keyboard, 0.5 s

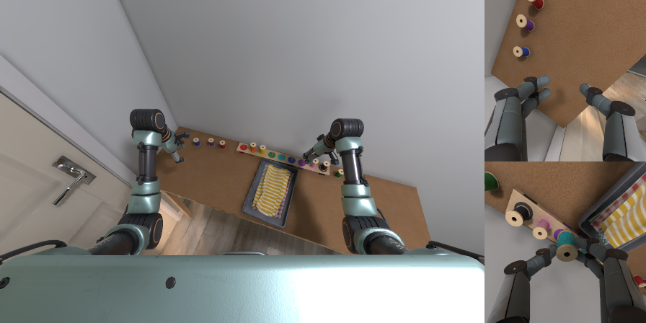R 318 606 427, -8 97 21, -93 0 -38, 22, tips 0 -19 145, 12 20 146, -12 19 146. L -264 560 419, 6 97 22, 25 20 -95, 44, tips 0 31 146, 12 -30 146, -12 -30 147. Base. Head 0 56. Camera 732, 0 83 56, 100 0 0

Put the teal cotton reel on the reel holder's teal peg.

R> a64 f5 w41 q3 x15
